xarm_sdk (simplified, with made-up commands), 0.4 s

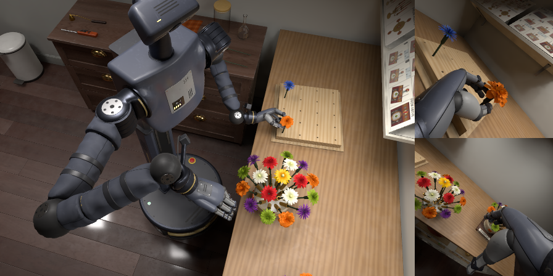R 442 -220 1238, 0 -1 -100, 87 49 0, 96, tips 15 -12 123, 21 106 124, 4 106 125, -13 107 122, -28 104 102. L 371 379 902, 99 5 -15, 5 -100 -5, 17, tips 15 -31 124, 24 -64 125, 7 -64 125, -10 -41 66, -22 -39 59. Base. Camera 649 -461 2076, -36 40 -84, 76 66 -1
right.set_servo_cartesian([441.7, -220.4, 1238.3, -179.9, 0.3, 119.6])
right.set_gripper_position(850)
right.move_thumb(15.0, -12.1, 123.1)
right.move_index(21.1, 105.7, 124.2)
right.move_middle(4.0, 106.3, 125.3)
right.move_ring(-12.5, 106.7, 121.6)
right.move_little(-28.1, 104.4, 102.2)
left.set_servo_cartesian([370.7, 379.1, 902.5, -160.8, -80.6, -16.3])
left.set_gripper_position(155)
left.move_thumb(14.9, -31.3, 124.4)
left.move_index(23.8, -64.0, 125.0)
left.move_middle(6.7, -63.6, 124.9)
left.move_ring(-9.7, -40.8, 66.2)
left.move_little(-21.7, -39.4, 59.3)
base.move(0.0, 0.0, 0.0)

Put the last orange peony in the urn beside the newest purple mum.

right.set_servo_cartesian([441.8, -220.3, 1238.3, -179.9, 0.3, 119.6])
right.move_thumb(14.9, -12.0, 123.1)
left.set_gripper_position(47)
left.move_thumb(15.1, -37.8, 124.4)
left.move_index(23.8, -58.5, 125.0)
left.move_middle(6.8, -57.1, 125.0)
left.move_ring(-9.7, -40.8, 66.3)
left.move_little(-21.3, -39.4, 58.6)
